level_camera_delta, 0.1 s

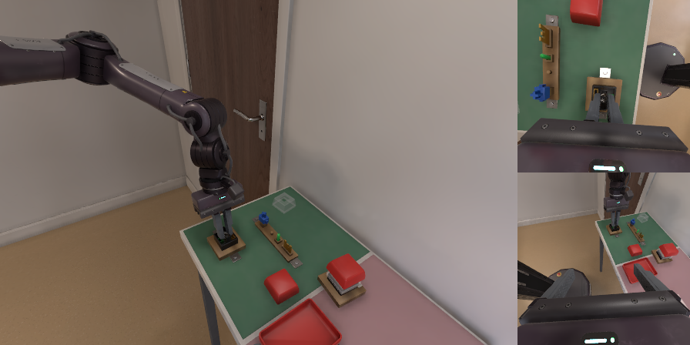R -51 309 90, -17 65 74, 95 -10 31, 110. L -75 482 446, 12 98 -17, -84 0 -55, 12. Camera 529, 1 56 83, 100 -2 0

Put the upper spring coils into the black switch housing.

R500500500500500500500 L499501501500500500515
